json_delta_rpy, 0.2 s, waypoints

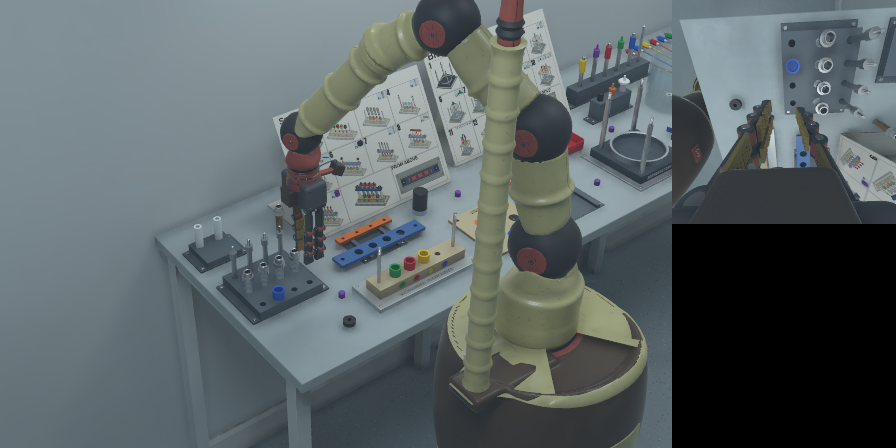R 488 211 142, 0 -1 -100, 100 4 0, 35. Base. Camera -969 1108 1460, 67 -45 -59, -56 -83 -1

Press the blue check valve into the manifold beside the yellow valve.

{"arm": {"position": {"x": 14.0, "y": 38.8, "z": -30.0}, "rotation": {"roll": 0.6, "pitch": 0.1, "yaw": 0.0}}, "base": {"forward": 0.3, "left": 0.7, "turn_left": 0.0}}
